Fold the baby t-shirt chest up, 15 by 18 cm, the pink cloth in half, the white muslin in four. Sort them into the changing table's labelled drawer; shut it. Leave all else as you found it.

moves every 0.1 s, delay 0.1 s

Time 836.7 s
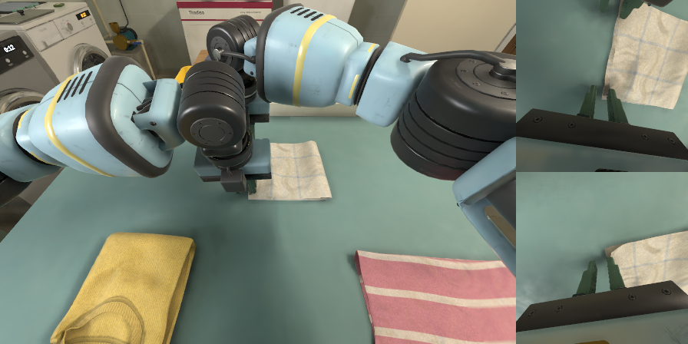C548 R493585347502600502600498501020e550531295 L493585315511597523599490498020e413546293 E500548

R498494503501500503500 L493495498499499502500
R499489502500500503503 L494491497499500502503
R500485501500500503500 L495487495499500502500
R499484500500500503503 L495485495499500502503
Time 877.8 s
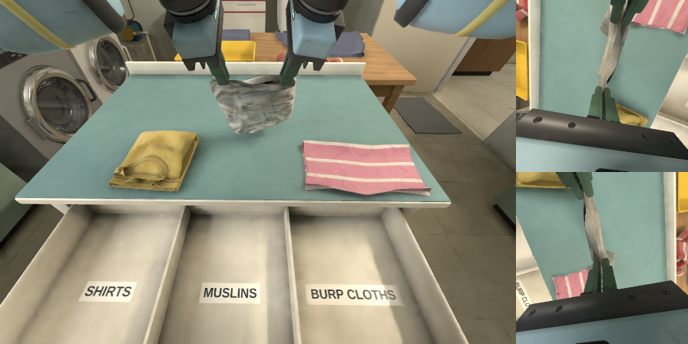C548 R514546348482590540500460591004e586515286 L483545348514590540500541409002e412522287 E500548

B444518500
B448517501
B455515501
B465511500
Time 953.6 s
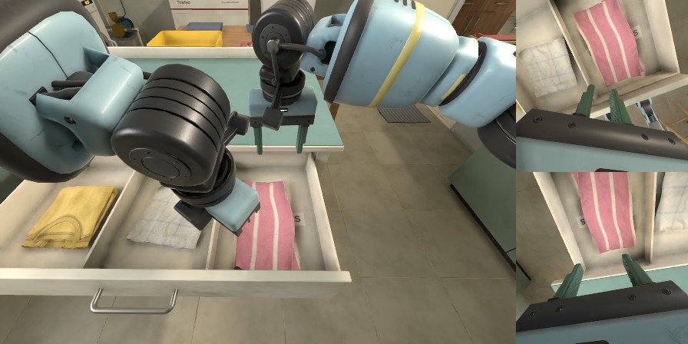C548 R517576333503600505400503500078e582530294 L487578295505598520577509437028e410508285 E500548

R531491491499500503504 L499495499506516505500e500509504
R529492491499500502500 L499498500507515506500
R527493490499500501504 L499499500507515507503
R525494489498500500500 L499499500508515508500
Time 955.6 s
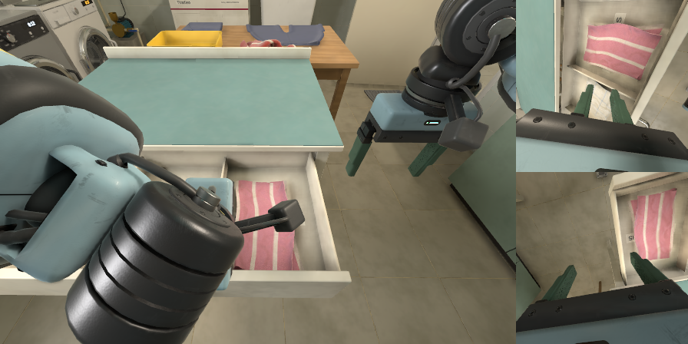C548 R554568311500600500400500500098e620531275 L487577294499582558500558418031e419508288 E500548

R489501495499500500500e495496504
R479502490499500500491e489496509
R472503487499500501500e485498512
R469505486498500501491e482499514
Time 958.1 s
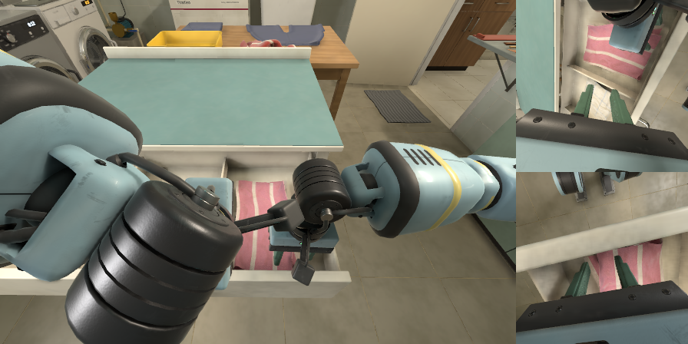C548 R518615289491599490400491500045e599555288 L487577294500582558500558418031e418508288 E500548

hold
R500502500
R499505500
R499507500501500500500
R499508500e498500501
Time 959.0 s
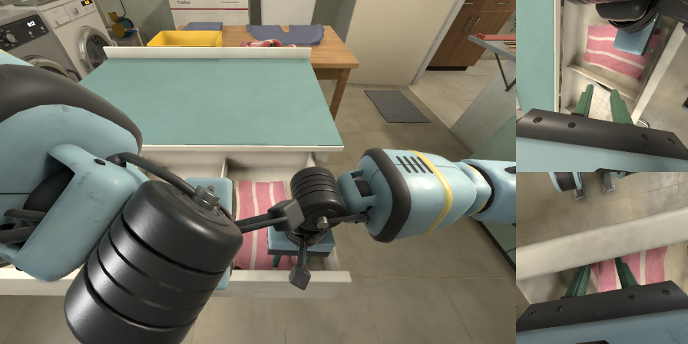C548 R517619290491599491400491500045e598555289 L487577294500582558500558418031e418508287 E500548

hold
R500501500
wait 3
R500501500
hold
hold
R502502500500500500495
R505502500500500500490
R505502500
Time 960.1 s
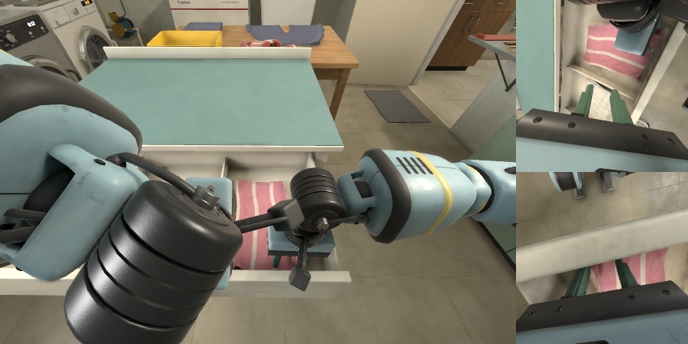C548 R517619290491599492400491500042e598556289 L487577294500582558500558418031e418508288 E500548

R504501500500500500495
R503502500
R503502500499500500495
R503501500
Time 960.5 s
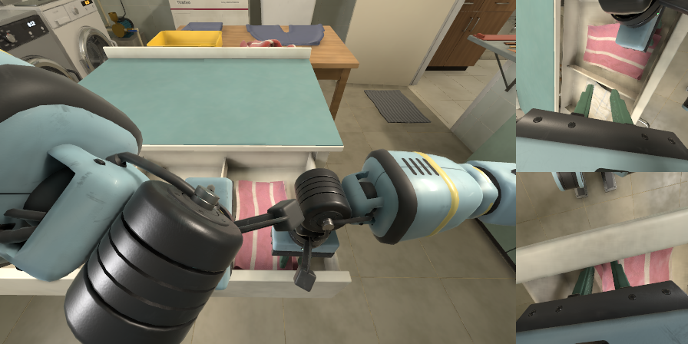C548 R519619290492599492400492500029e600556288 L487577294500582558500558418031e418508288 E500548

R503501500500500500495
R503502500
R503501500
hold
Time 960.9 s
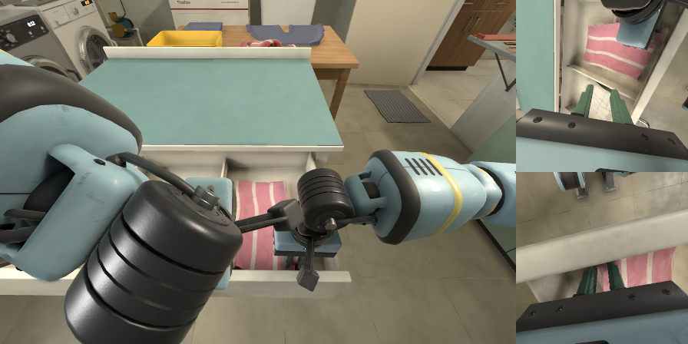C548 R520620290492599492400492500019e601555287 L487577294500582558500558418031e418508288 E500548

hold
R501501500500500500495
hold
hold
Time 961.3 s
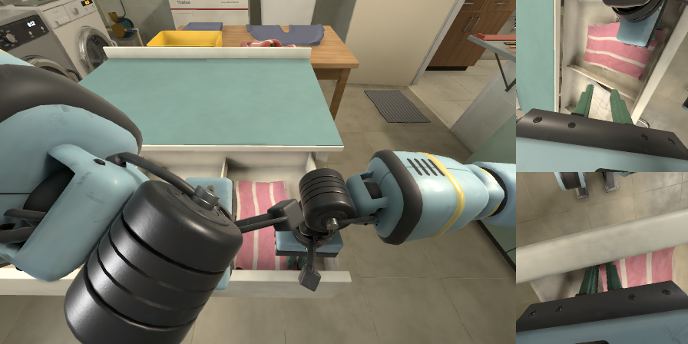C548 R521620290492599492400492500014e601555287 L487577294500582558500558418031e418508288 E500548

hold
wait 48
R500501500500500496500
R500500500500500492500
R500500500500499490500
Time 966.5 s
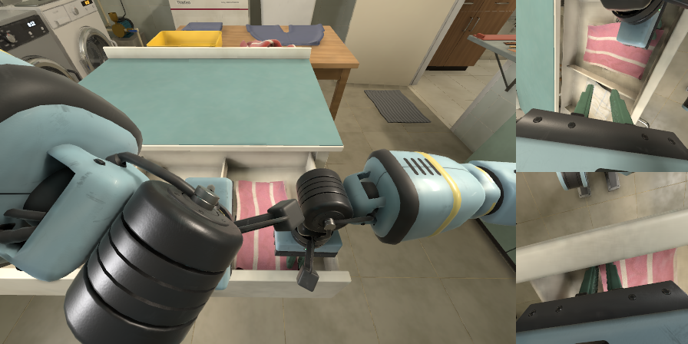C548 R521620290496600492400496500014e600555288 L487577294500582558500558418031e418508288 E500548

R501500500500499490500
R503499500500500494500
R505500500500500498497
R507501500
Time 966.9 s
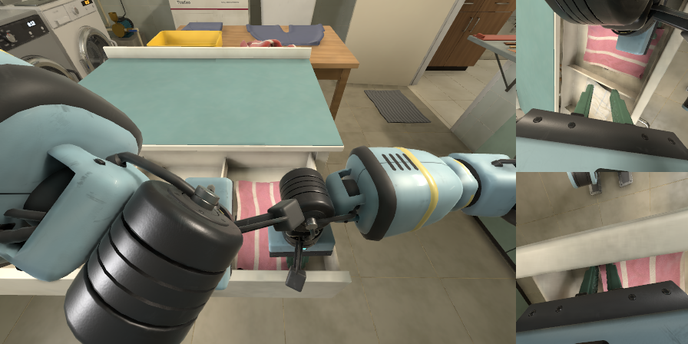C548 R522619290507599492400507499014e594553291 L487577294500582558500558418031e418508287 E500548

R506500500500500500503
R505500500
R504500500
R503501500
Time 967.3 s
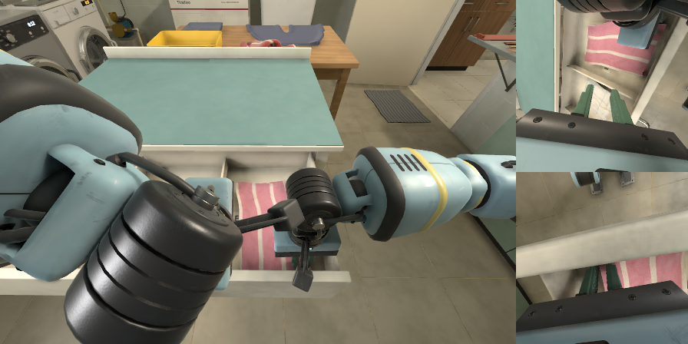C548 R524619290507599492400507499014e596553290 L487577294500582558500558418031e418508287 E500548

hold
hold
R500500500
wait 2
R500494500
R500486500500500500503
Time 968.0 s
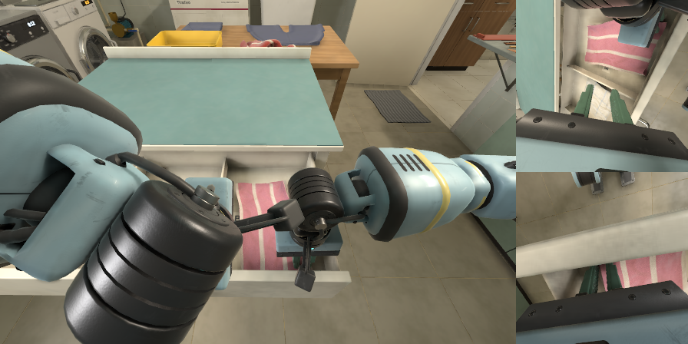C548 R525619290507599492400507499014e597553289 L487577294500582558500558418031e418508287 E500548

R500480500
R500478500500500501508
R501477501
R501478502501500502505
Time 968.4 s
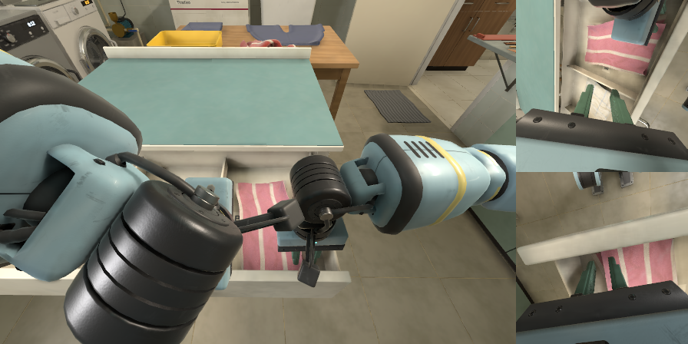C548 R525611290506599492400506499025e598549290 L487577294500582558500558418031e418508287 E500548

R501480503
R502484502500500501500e503488499
R501491501
hold
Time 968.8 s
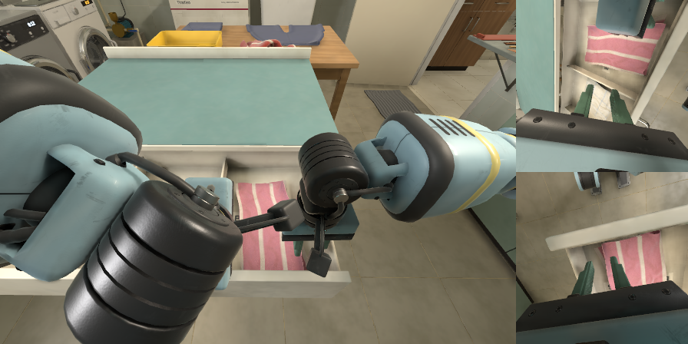C548 R525603290504600493400504499030e600544289 L487577294500582558500558418031e418508288 E500548

R500500500
hold
R500498500500500500507
R500490500501500501500
R501480501502500501516
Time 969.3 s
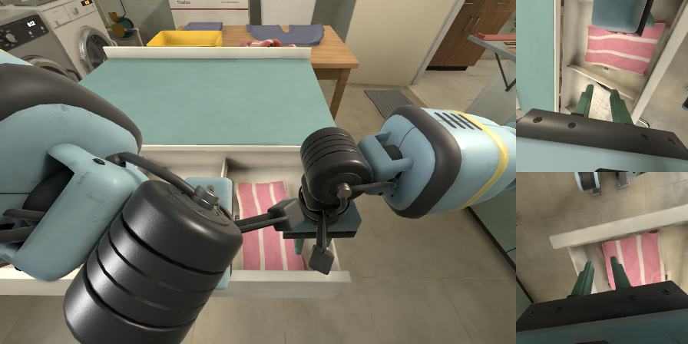C548 R526601290504600493400504499037e600543289 L487577294500582558500558418031e418508287 E500548

R502473502
R503470503501500501512
R505471504502500501500
R506473504502500501512
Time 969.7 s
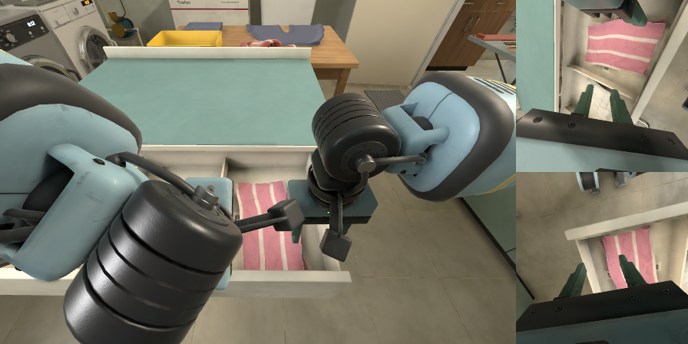C548 R527589292502600496400502499059e602538288 L487577294500582558500558418031e418508287 E500548

R511474506
R518476508501500500512
R524479510501500500500e521488486
R529481512501500501509
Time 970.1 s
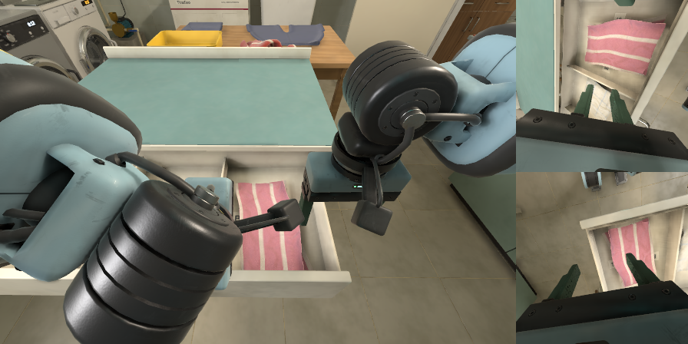C548 R533578294501600498400501499084e606533285 L487577294500582558500558418031e418508287 E500548

R531484513501500501500
R531488512501500500507
R530491512
R526494510501500500500
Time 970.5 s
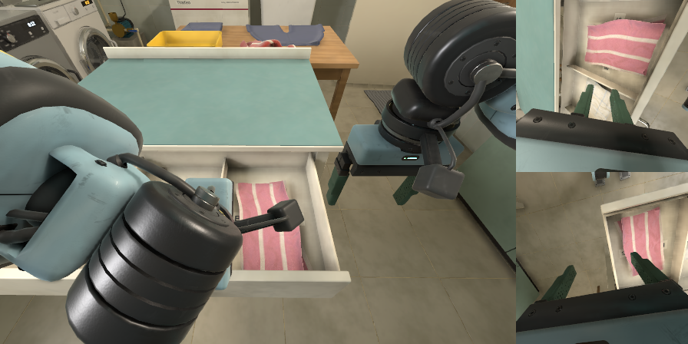C548 R546572300500600499400500499100e616531278 L487577294500582558500558418031e418509288 E500548

R515498505
R505500502
hold
hold
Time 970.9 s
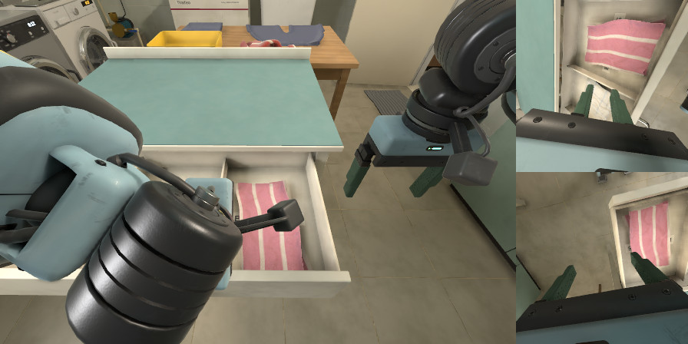C548 R552571302500600500400500499100e621531273 L487577294500582558500558418031e418509288 E500548

hold
B498503500
B493509500
B488515500
B483520500
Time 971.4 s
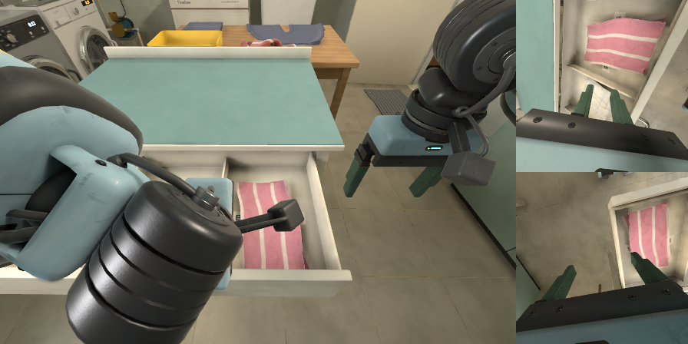C549 R551571302500600500400500499100e620531273 L486577294499582557500557418031e418508287 E500548

R499499499 B479525500
B475530500
B473533501
B472534501
